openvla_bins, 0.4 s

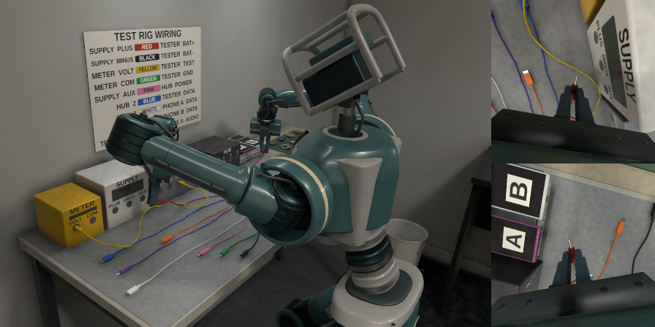R 72 -55 1544, -2 84 54, 99 11 -12, 9. L -259 99 1131, -20 93 32, -42 -37 83, 9. Base. Camera 611, 4 -92 -38

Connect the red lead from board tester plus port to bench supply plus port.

76 150 62 130 81 109 0 112 132 106 124 213 163 1 128 128 128
